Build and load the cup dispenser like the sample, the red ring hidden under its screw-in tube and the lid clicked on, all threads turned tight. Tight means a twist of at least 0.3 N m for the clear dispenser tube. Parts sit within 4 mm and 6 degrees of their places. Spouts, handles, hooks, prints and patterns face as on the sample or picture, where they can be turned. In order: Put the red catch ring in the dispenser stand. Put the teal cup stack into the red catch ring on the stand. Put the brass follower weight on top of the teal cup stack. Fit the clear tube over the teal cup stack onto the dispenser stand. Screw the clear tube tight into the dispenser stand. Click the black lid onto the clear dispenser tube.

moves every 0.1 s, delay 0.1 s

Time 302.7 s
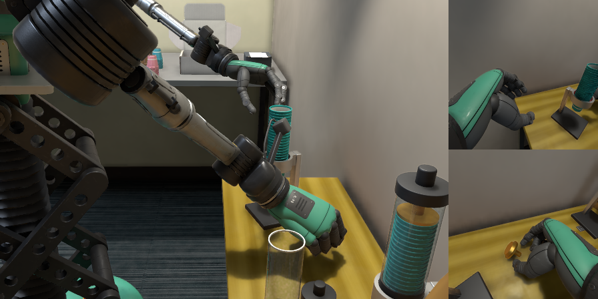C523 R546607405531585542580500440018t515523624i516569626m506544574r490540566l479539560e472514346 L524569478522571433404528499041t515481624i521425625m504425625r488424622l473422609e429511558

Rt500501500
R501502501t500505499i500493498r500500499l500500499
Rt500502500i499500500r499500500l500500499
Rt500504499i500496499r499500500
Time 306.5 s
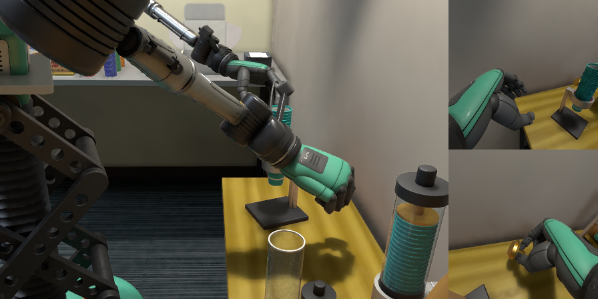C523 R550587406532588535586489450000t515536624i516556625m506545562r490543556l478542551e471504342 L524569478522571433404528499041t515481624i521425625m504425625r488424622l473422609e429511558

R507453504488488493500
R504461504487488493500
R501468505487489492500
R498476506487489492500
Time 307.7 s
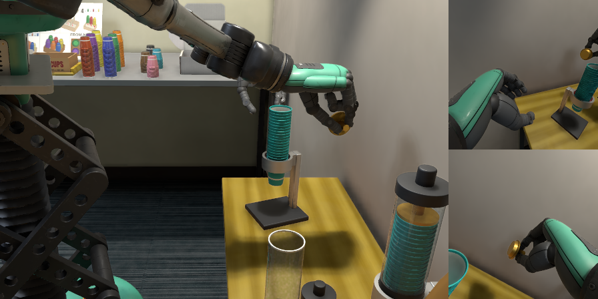C523 R550556412550587505586450511000t515536624i516556625m506545562r490543556l478542551e467494337 L524569478522571433404528499041t515481624i521425625m504425625r488424622l473422609e429511558

R494488507487490492500
R493489507487490492500
R493489508487489492500
R494489507487489492500
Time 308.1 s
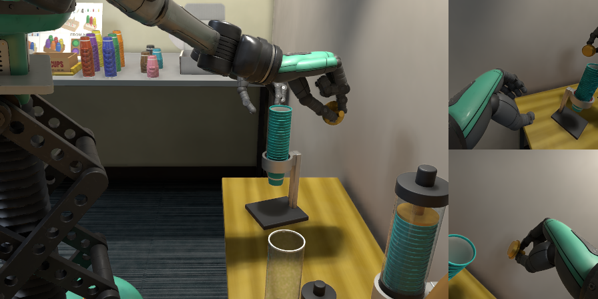C523 R548551414559581497577445532000t515536624i516556625m506545562r490543556l478542551e466493336 L524569478522571433404528499041t515481624i521425625m504425625r488424622l473422609e429511558

R494489507487489492500
R494489507487489492500
R493489507487489492500t505520492i503481492
R493489506487490492500
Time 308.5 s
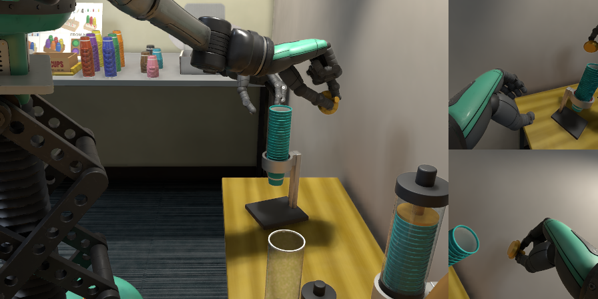C523 R546547417568573493564445554000t515536624i516556625m506545562r490543556l478542551e464491335 L524569478522571433404528499041t515481624i521425625m504425625r488424622l473422609e429511558

R492491507487490492500
R492493508487490492500
R491496507488491491500
R490498507489492490500
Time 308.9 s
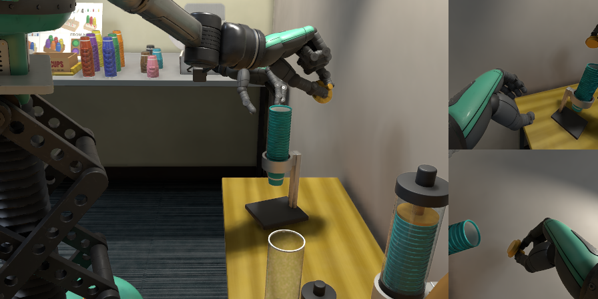C523 R543543420577563491549450572000t517536624i516556625m506545562r490543556l478542551e463489335 L524569478522571433404528499041t515481624i521425625m504425625r488424622l473422609e429511558

R489500507489492490500
R489500508490493490500
R489501508490493490500
R489502508490493490500
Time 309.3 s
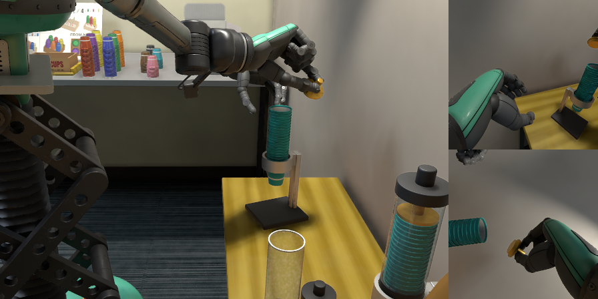C523 R540542422585551491536456582000t517536624i516556625m506545562r490543556l478542551e463490335 L524569478522571433404528499041t515481624i521425625m504425625r488424622l473422609e429511558

R489503508489493489500t502519492i504480491
R488503508490493489500
R489502507490493490500
R489502507490493490500
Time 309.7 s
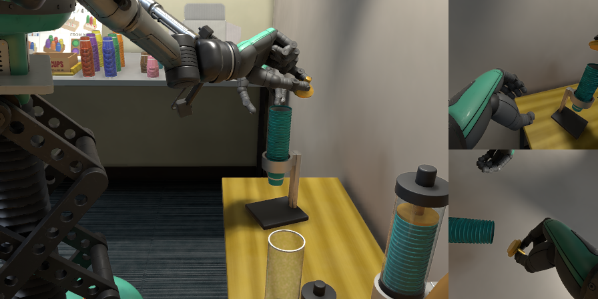C523 R535543426593535493520465592000t517536624i516556625m506545562r490543556l478542551e463492335 L524569478522571433404528499041t515481624i521425625m504425625r488424622l473422609e429511558

R489503507489493489500
R489503508490493489500
R489502507490493490500
R490502507490493490500t501519493
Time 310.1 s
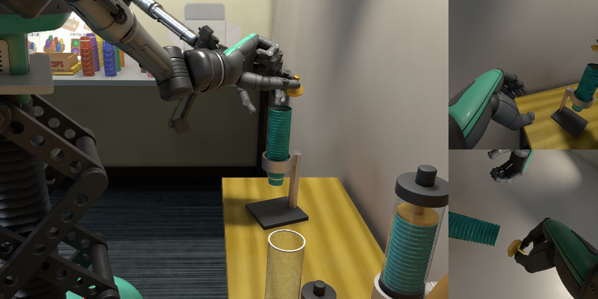C523 R531543429598520499506477597000t517536624i516556625m506545562r490543556l478542551e464493335 L524569478522571433404528499041t515481624i521425625m504425625r488424622l473422609e429511558

R491502506490494490500
R492505505492495492500
R494508504495496495500
R496511502497498497500
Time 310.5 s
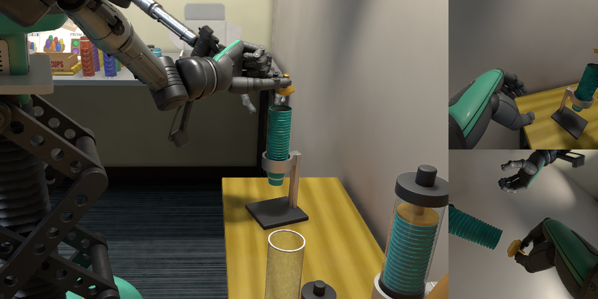C523 R528544431600508505496489599000t516536624i516556625m506545562r490543556l478542551e464495335 L524569478522571433404528499041t515481624i521425625m504425625r488424622l473422609e429511558

R498511501
R500508500
hold
hold
